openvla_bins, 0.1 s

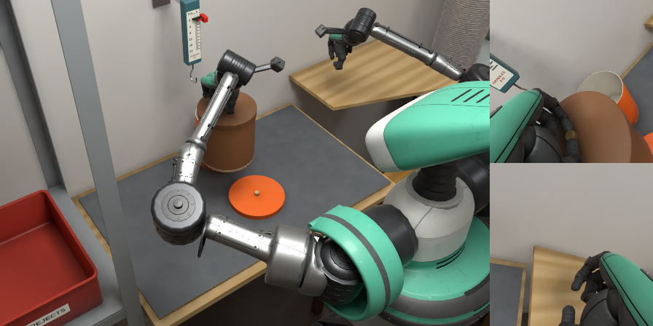R 263 -293 1564, -3 69 72, -15 -71 68, 11, tips 17 29 106, 18 66 108, 6 43 74, -10 40 66, -22 39 60. L -47 -134 1286, -4 69 72, 34 69 -64, 2, tips 17 -34 106, 18 -57 108, 6 -45 62, -10 -43 56, -22 -41 51. Base. Camera 1111, 3 -73 -68

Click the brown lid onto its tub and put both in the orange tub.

128 128 128 128 128 128 29 128 128 128 128 128 128 128 128 128 128 128 128 128 128 128 136 119 132 128 126 126 1 128 128 128 128 128 128 128 128 128 128 128 128 128 128 128 128 128 128
